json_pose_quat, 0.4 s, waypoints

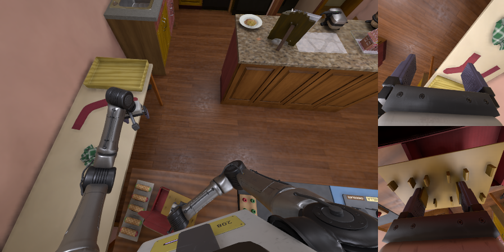R 56 76 984, 0 -1 -100, 59 81 0, 68. L 554 171 1215, 0 0 -100, 0 100 0, 94. Base. Camera 214 -15 1806, 35 -9 -93, -26 -96 0
{"right": {"position": [0.056, 0.076, 0.984], "rotation": [0.003, 0.311, 0.950, -0.002], "gripper": 0.068}, "left": {"position": [0.554, 0.171, 1.215], "rotation": [0.000, 0.000, -1.000, 0.000], "gripper": 0.094}, "base": [0.000, 0.000, 0.000]}

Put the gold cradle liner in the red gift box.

{"right": {"position": [0.077, 0.127, 0.973], "rotation": [0.003, 0.311, 0.950, 0.000], "gripper": 0.065}}
